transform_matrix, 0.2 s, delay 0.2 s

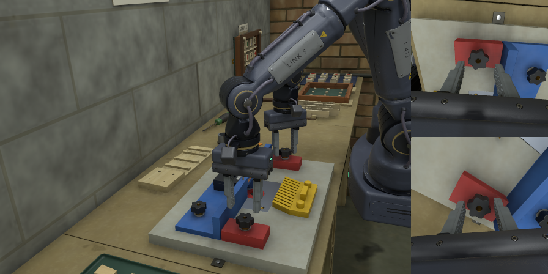R 355 99 76, 0 0 -100, 80 60 0, 44. L 357 466 107, 0 0 -100, 100 -2 0, 46. Base. Camera 141 1087 503, 40 -85 -35, -91 -40 -6
right matrix: -0.597 0.802 -0.004 0.355 0.802 0.597 -0.001 0.099 0.002 -0.004 -1.000 0.076; gripper: 0.044
left matrix: 0.023 1.000 -0.002 0.357 1.000 -0.023 -0.001 0.466 -0.001 -0.002 -1.000 0.107; gripper: 0.046
base: 0.000 0.000 0.000

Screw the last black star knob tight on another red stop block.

right matrix: -1.000 0.011 -0.002 0.354 0.011 1.000 -0.006 0.099 0.002 -0.006 -1.000 0.076
left matrix: -0.542 0.840 0.000 0.385 0.840 0.542 -0.001 0.395 -0.001 -0.001 -1.000 0.144; gripper: 0.036
